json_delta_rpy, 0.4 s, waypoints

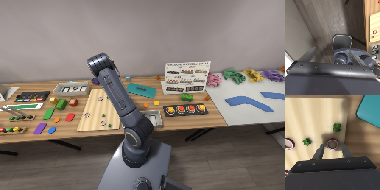R 408 -498 803, 0 1 -100, -88 -48 0, 55. L 335 271 1249, 0 0 -100, 0 -100 0, 110. Base. Head -70 52. Camera -3 -71 1523, 21 -58 -79, -94 -34 0

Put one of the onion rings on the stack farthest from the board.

{"right": {"position": {"x": 0.6, "y": -1.4, "z": -13.3}, "rotation": {"roll": 0.1, "pitch": 0.1, "yaw": 0.0}, "grip": 0.45}, "left": {"position": {"x": 0.3, "y": -0.3, "z": -0.1}}, "base": {"forward": 0.0, "left": 0.1, "turn_left": 0.0}, "head": {"pan": 0.1, "tilt": -0.1}}
